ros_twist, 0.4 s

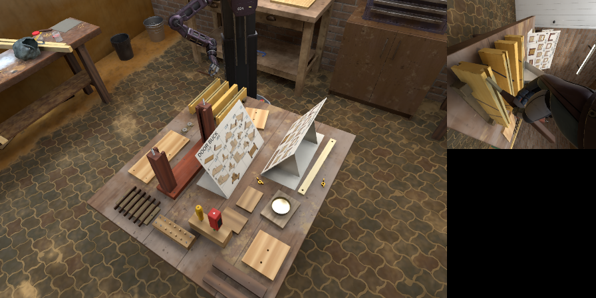R 328 -288 136, 49 -61 -63, 79 62 2, 9, tips 13 29 104, 20 51 105, 5 51 105, -8 35 48, -16 30 49. Base. Camera 1883 -404 1232, -64 6 -77, 18 98 -8

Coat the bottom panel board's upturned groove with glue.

twist: {linear: {x: 0.041, y: 0.021, z: 0.113}, angular: {x: 0.08, y: 0.03, z: 0.08}}
gripper: {position: 0.000}
thumb: {thumb_x: 0.000, thumb_y: 0.000, thumb_z: 0.000}
index: {index_x: 0.000, index_y: 0.000, index_z: 0.000}
middle: {middle_x: 0.000, middle_y: 0.000, middle_z: 0.000}
ring: {ring_x: 0.000, ring_y: 0.000, ring_z: 0.000}
little: {little_x: 0.000, little_y: 0.000, little_z: 0.000}
cmd_vel: {linear: {x: 0.000, y: 0.000}, angular: {z: 0.000}}
